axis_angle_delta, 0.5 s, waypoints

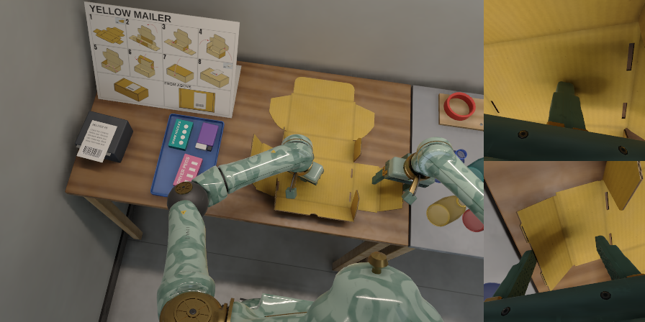R 510 -189 71, 0 15 -99, 2 99 15, 80. L 510 42 16, 7 -23 -97, 39 90 -18, 0. Base. Camera 87 168 1179, 36 5 -93, 15 -99 1

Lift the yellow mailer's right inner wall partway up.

right position: 0.1 -1.7 -3.3; rotation: 1.00 -0.01 0.02 5.0; gripper: 7.9
left position: -0.2 -0.1 -1.3; rotation: -0.06 0.98 -0.18 0.5
base: 0.0 0.0 0.0
